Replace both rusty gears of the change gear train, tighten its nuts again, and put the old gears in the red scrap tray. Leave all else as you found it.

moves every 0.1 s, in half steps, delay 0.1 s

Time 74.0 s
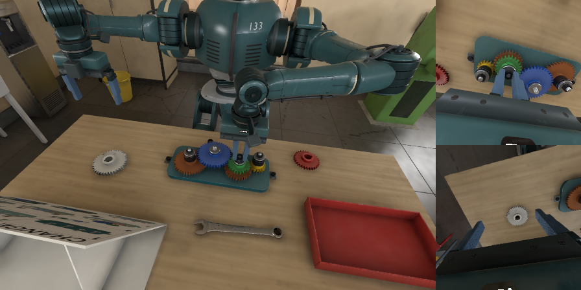C544 R417581379500600500599500485110e382549441 L516606350500600500400500504016e591546360

L500498500500408500500
L500496500501430498500
L500496500500462497500
L500500500500486500500
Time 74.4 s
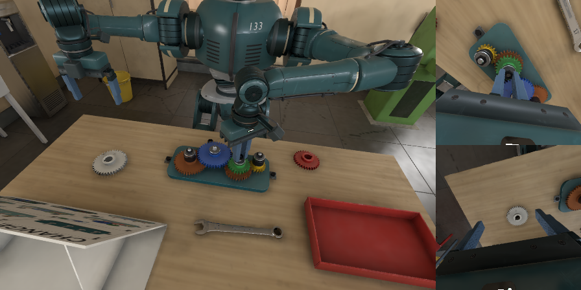C544 R417581378500600500599500485110e382549441 L516605350500600500416500446016e591543360

hold
hold
L501478498500512500500
L499460494500526500500
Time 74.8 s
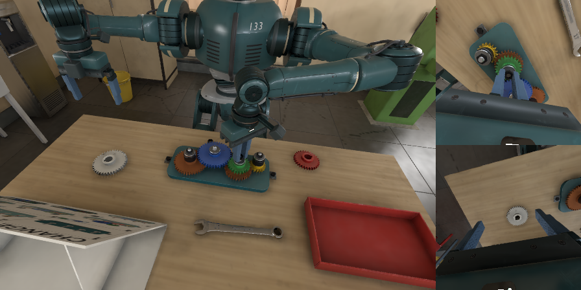C544 R417581378500600500599500485110e382549441 L516604350500600500416500446016e591543360

L496468475500558500500
L494492457500586500500
L491514450500600500500
L493526451500606500500
